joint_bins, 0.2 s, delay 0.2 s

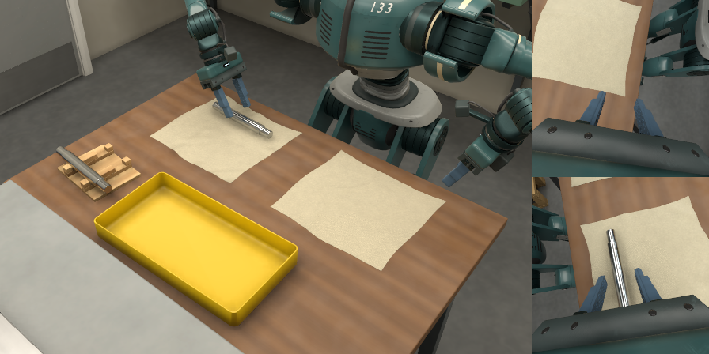R joints 74 87 -87 140 -81 58 -40, 280 -207 896, 3 50 -87, 100 -5 1, 49. L joints 115 112 -106 135 -68 92 -66, 236 335 952, -2 -43 -90, -100 4 0, 51. Torso joints 352. Base. Camera 1154 595 1697, -59 -48 -65, -63 77 0

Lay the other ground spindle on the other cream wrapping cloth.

134 113 127 90 135 137 107 115 127 129 126 128 126 126 126 118 131 128 128 128
